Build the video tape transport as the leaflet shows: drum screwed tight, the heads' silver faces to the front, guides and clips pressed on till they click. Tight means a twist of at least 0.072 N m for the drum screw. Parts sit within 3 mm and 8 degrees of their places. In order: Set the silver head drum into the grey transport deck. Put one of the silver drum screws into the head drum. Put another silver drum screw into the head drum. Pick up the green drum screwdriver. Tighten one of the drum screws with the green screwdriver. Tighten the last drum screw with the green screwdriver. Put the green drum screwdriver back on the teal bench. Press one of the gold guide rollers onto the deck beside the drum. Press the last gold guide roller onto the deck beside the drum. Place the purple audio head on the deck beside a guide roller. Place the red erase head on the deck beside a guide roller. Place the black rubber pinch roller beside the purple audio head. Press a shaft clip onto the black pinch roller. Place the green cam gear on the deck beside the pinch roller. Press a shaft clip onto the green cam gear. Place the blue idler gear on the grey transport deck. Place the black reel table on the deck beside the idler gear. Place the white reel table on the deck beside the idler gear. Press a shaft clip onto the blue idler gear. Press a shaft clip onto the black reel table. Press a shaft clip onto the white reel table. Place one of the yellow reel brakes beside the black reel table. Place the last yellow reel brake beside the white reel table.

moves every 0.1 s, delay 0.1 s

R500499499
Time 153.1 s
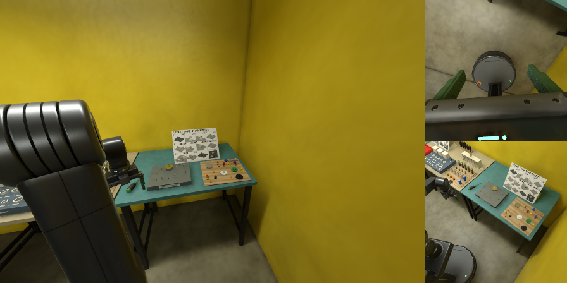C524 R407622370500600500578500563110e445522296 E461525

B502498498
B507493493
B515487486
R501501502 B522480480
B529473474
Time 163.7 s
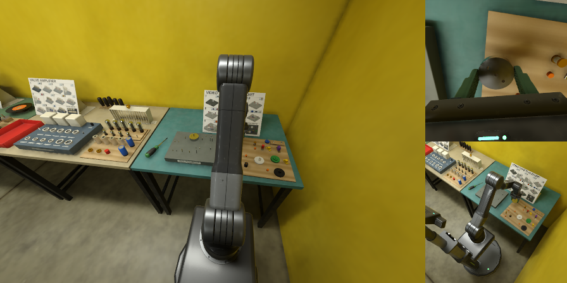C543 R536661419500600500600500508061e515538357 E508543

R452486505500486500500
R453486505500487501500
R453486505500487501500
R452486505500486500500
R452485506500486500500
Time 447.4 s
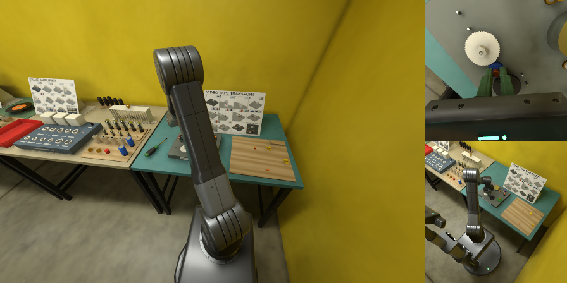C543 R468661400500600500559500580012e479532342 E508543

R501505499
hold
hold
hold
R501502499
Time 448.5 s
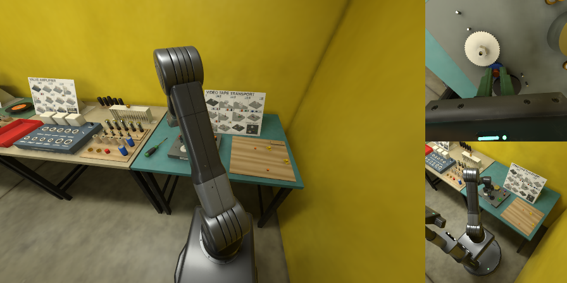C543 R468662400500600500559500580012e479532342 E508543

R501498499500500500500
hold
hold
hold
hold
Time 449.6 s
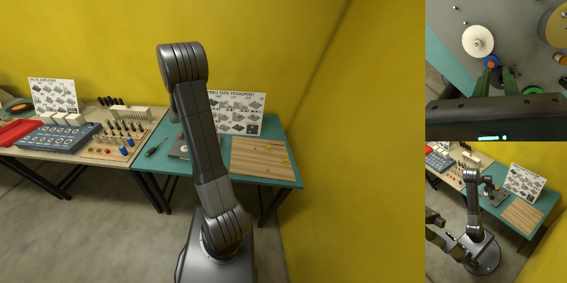C543 R473656401500600500560500580022e482529340 E508543

R551496504
R552499504
R553500504
R553500505
R553500505
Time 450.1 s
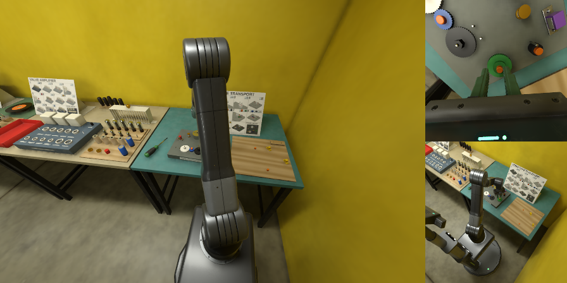C543 R501654404500600500560500580025e495527341 E508543

R552500505
R552500504
R552500504
R553500505
R553499505
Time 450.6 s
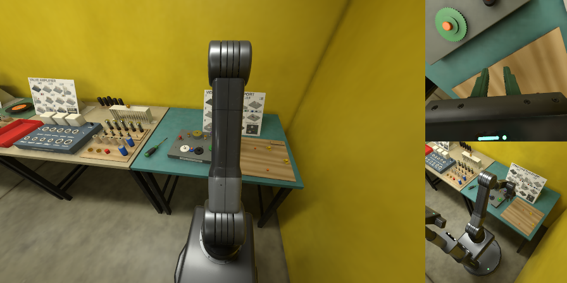C543 R530654407500600500560500580025e509529345 E508543

R552500504
R551500505
R551501505
R550505504
R546509504
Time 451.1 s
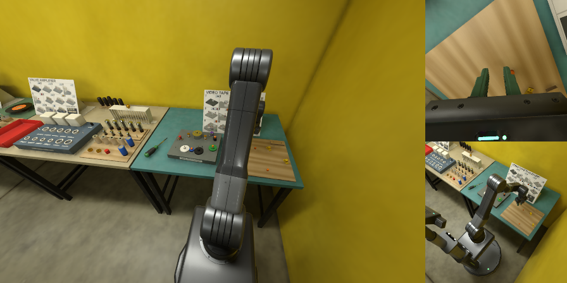C543 R559655410500600500560500580025e524533349 E508543

R530515503
R513518501
R503512500
hold
hold
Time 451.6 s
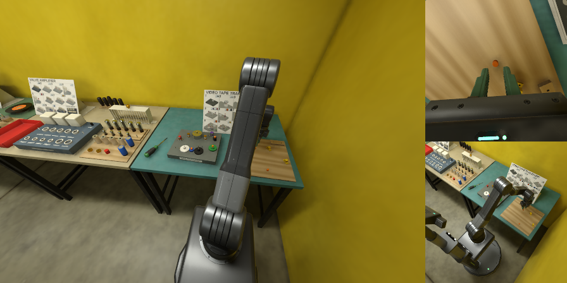C543 R570662411500600500560500580025e532540354 E508543

hold
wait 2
R498500499
hold
R498499499
hold
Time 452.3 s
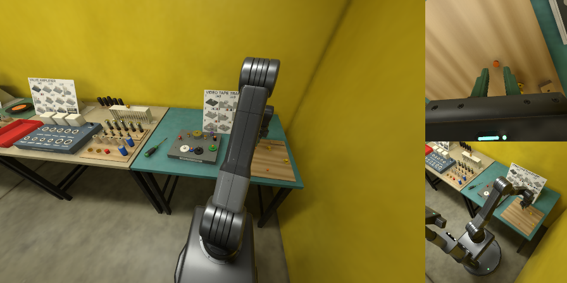C543 R570662411500600500560500580025e532540355 E508543

hold
hold
R500507500
R500515500
R499519499
R499517499
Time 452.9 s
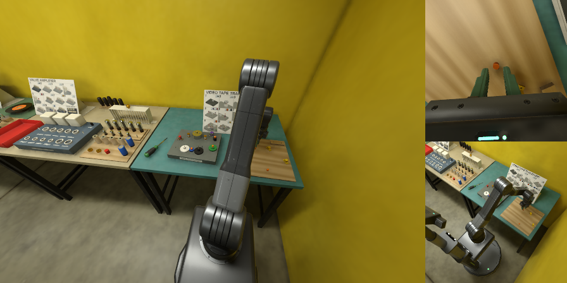C543 R570666411500600500560500580025e533542356 E508543

R499513499
R500507499
hold
R499500499
R499500499500500500475
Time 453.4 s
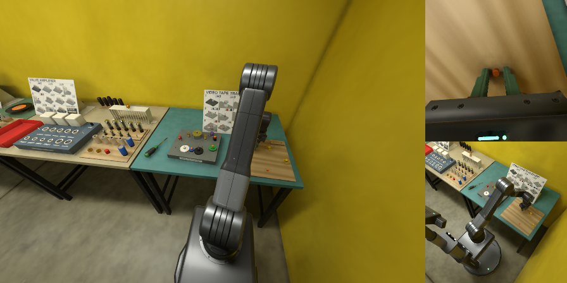C543 R570672411500600500560500580025e534545359 E508543

hold
hold
hold
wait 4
R499492499
R497485499
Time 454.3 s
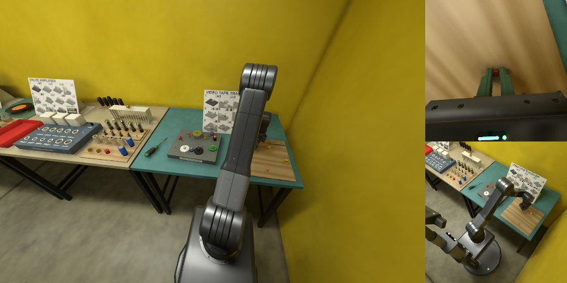C543 R570672411500600500560500580012e534545359 E508543

R482479497
R466477494
R454480493
R449486492
R447489492
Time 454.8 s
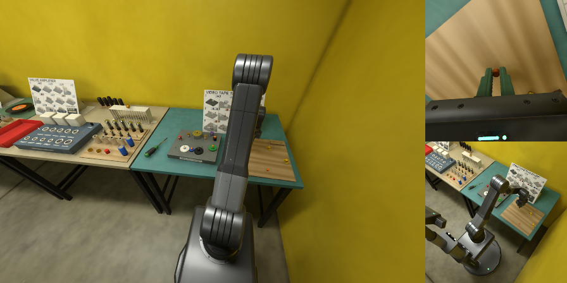C543 R557662409500600500560500580012e525536353 E508543

R447489492
R447489492
R447489491
R447490491
R447490491
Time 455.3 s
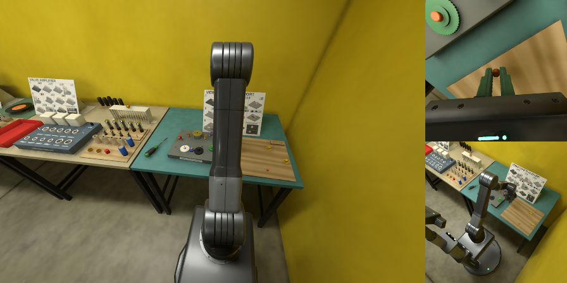C543 R528656405501600500560500580012e509529345 E508543

R447489492
R447489492
R447490492
R448491491
R449493491
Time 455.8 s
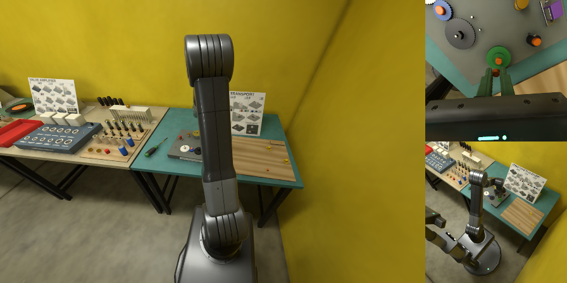C543 R498651401501600500560499580012e496525337 E508543

R453498492
R470509495
R488518498
R498514499
hold
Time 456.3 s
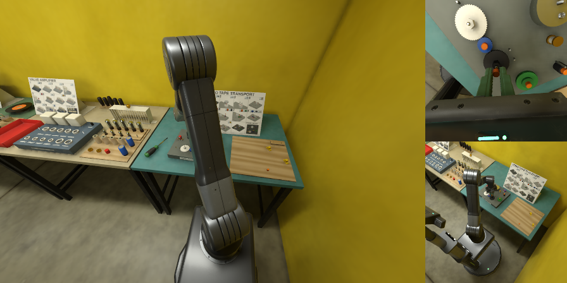C543 R479653398501600500560500580012e487526337 E508543

hold
hold
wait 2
R502499499
hold
hold
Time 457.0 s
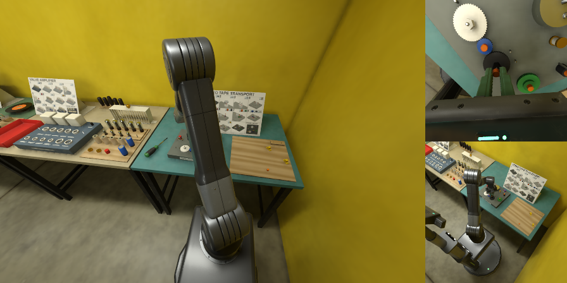C543 R479655398500600500560500580012e486527337 E508543

R501500499
hold
hold
R501502499
R501504499
R500506500
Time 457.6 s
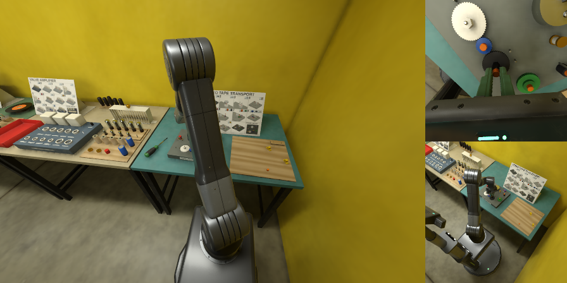C543 R479656398500600500560500580012e486527338 E508543

R500506500
R500506499
R501506499
R501505499
R501506499
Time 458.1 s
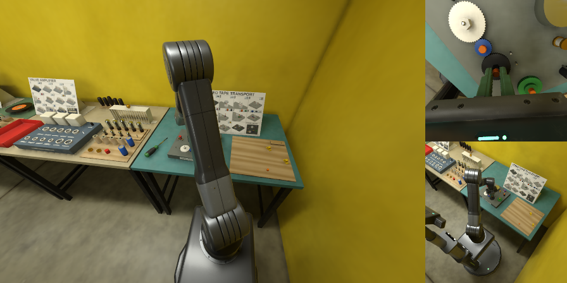C543 R479658398500600500560500580012e485528340 E508543

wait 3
R501502499
R501499499
R501498499
hold
hold
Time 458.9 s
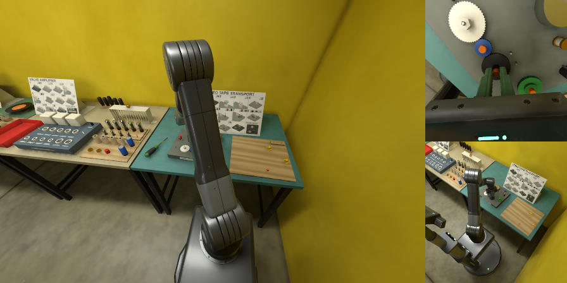C543 R479658398500600500560500580012e486528339 E508543

R501498499500500500514
R501498499500500500510
hold
hold
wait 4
R501493499
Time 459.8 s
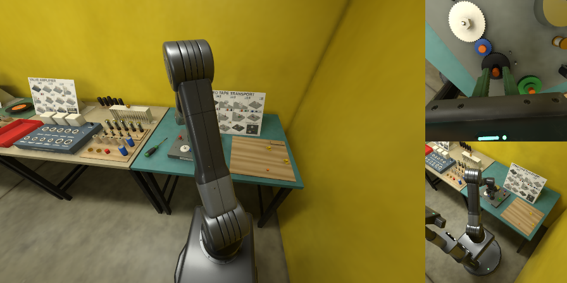C543 R479658398500600500560500580022e486528339 E508543

R503486498
R518484494
R534486489501500500503
R545493486
R549499484
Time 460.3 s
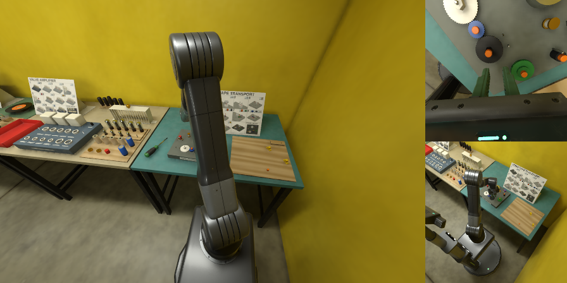C543 R489651395500600501560499580022e491524334 E508543

R551503485
R551504484
R550504484
R550503485
R551503485
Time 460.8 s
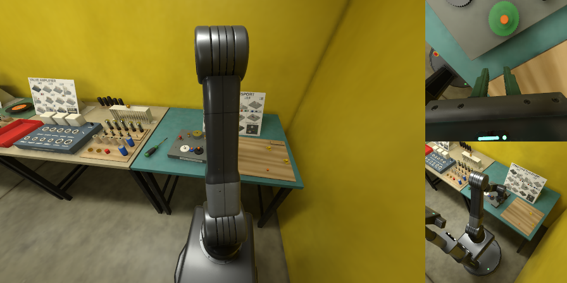C543 R516653387499600501560500580025e503521332 E508543

R551504484
R550504484
R550504485
R550504485
R551504485
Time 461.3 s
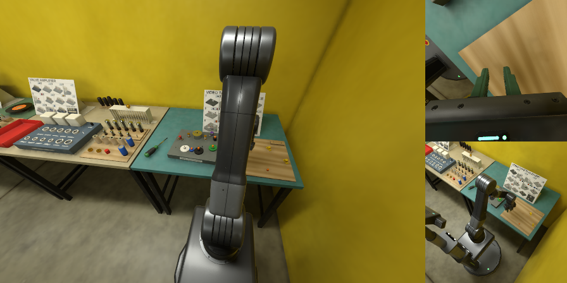C543 R544656378499600501560500580025e516522331 E508543

R551503485
R550504485
R549505485
R546506487
R533509490
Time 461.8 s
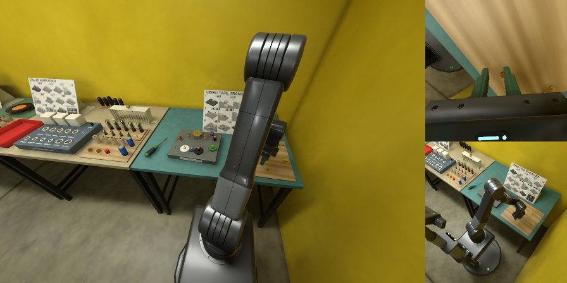C543 R571658370499600501560500580025e531524332 E508543

R518512494
R507509498
hold
hold
hold
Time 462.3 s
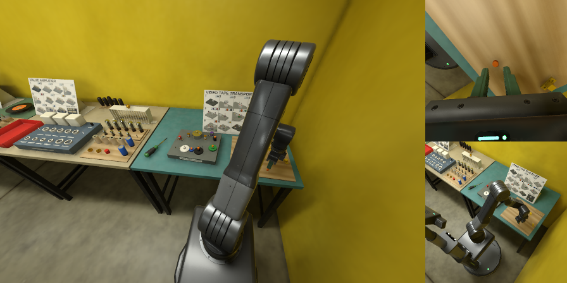C543 R578662368500600501560500580025e538528334 E508543

hold
hold
R498499500
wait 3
R499507499
R499515499
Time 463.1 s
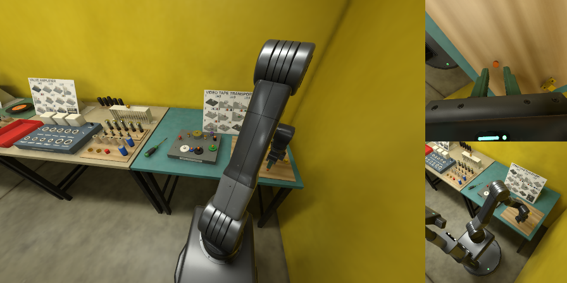C543 R578662368500600501560499580025e537527334 E508543

R499519500
R499518500
R499513499
R499507499
hold
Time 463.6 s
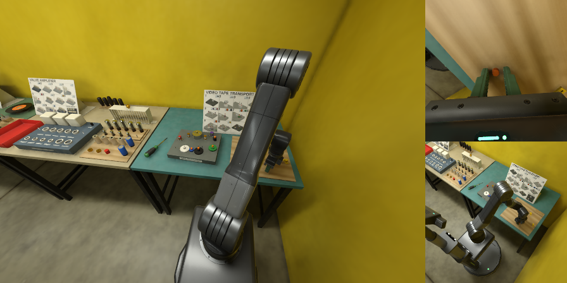C543 R578671368500600500560500580025e541532340 E508543

R499500499
R499499499500500500475
hold
hold
hold
hold
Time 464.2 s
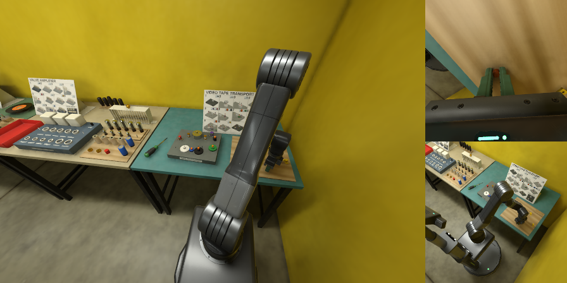C543 R578672368500600500560500580012e541533341 E508543

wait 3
R499493499
R497485500
R483480504
R466479508
R455483511
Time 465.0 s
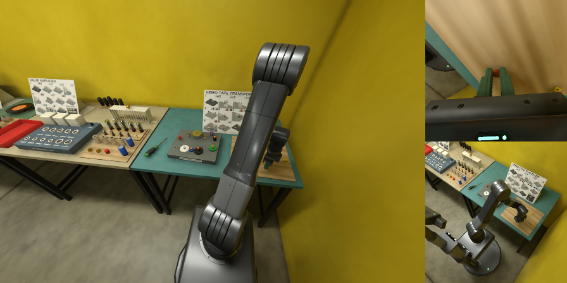C543 R573665370500600500560500580012e537529337 E508543

R450489513
R448492513
R448492513
R449492514
R448493514
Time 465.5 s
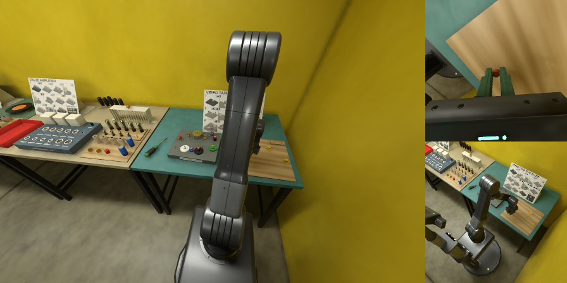C543 R546660377501600500560499580012e520524335 E508543

R448493514
R448492513
R449492514
R449492514
R449493514
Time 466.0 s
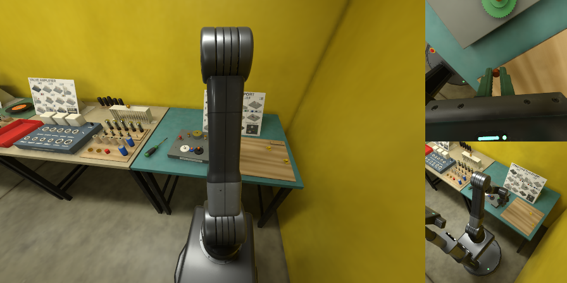C543 R518656385501600500560499580012e506522333 E508543

R448493514
R448492514
R449492514
R449492514
R449493514
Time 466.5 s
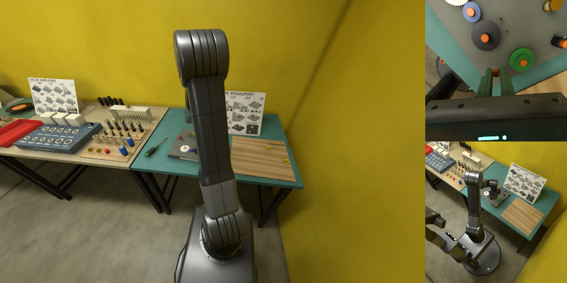C543 R489652393501600500560499580012e493523332 E508543

R449493514
R449493514
R450496514
R455501512
R472511507
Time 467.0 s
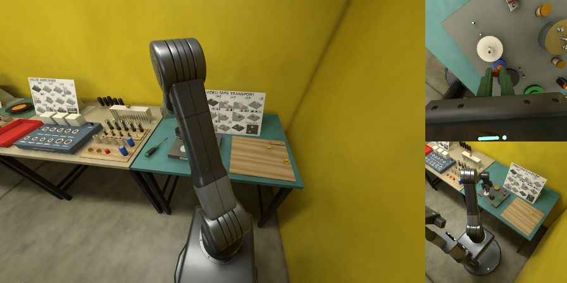C543 R461649401501600500560499580012e481527335 E508543

R490518502
R500513500
hold
hold
hold
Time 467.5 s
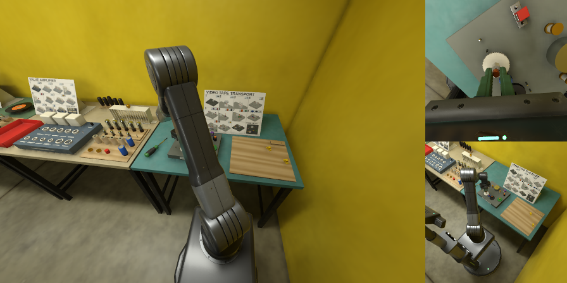C543 R457655403500600500560500580012e476531339 E508543

hold
hold
hold
R502499499
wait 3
R501502498
R501505498500499500500
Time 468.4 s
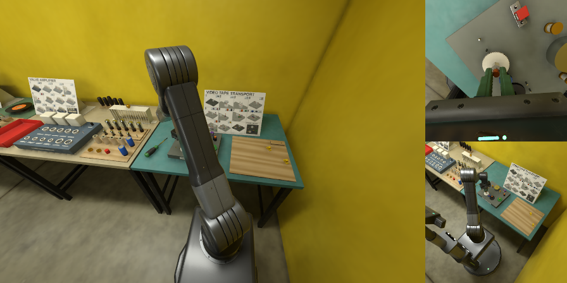C543 R457655403500600500560500580012e476531339 E508543

R501506499
R501506499
R501506499
R501505499
R501504499
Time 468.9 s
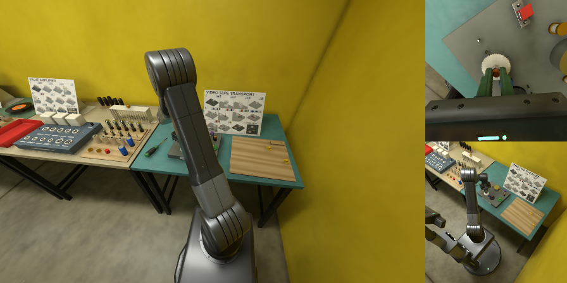C543 R457658403500600500559500581012e475532341 E508543

R501505499
hold
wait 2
R501502499
R501499499
R501498499
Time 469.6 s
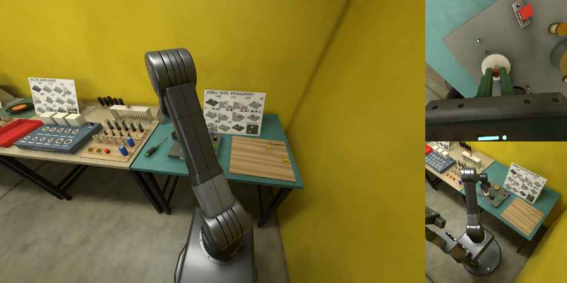C543 R457658403500600500559500581012e475532341 E508543

hold
hold
R501498499500500500514
R501498499500500500510
hold
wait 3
